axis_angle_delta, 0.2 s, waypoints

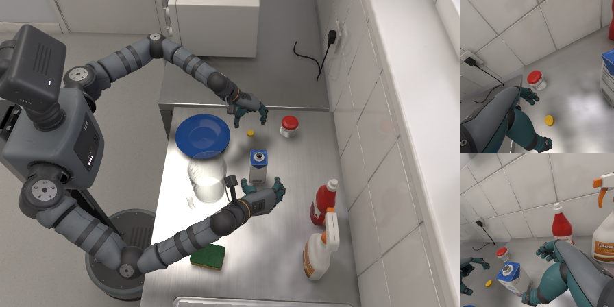R 606 -46 145, -3 82 -58, 100 4 0, 81, tips 15 -1 124, 21 95 126, 4 95 126, -12 95 122, -27 96 106. L 573 232 68, 2 -8 -100, -96 -29 1, 78, tips 15 0 124, 24 -94 125, 7 -94 126, -10 -40 66, -22 -39 60. Camera 545 -541 1059, -3 54 -84, 100 5 -1

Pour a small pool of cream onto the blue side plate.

right position: 0.0 0.0 0.0; rotation: -0.51 0.50 0.70 0.4; gripper: 8.1; thumb: 0.0 0.0 0.0; index: 0.0 0.0 0.0; middle: 0.0 0.0 0.0; ring: 0.0 0.0 0.0; little: 0.0 0.0 0.0
left position: -1.5 0.4 3.0; rotation: -0.95 -0.14 -0.28 16.5; gripper: 7.9; thumb: 0.0 0.0 0.0; index: 0.0 0.0 0.0; middle: 0.0 0.0 0.0; ring: 0.0 0.0 0.0; little: 0.0 0.0 0.0
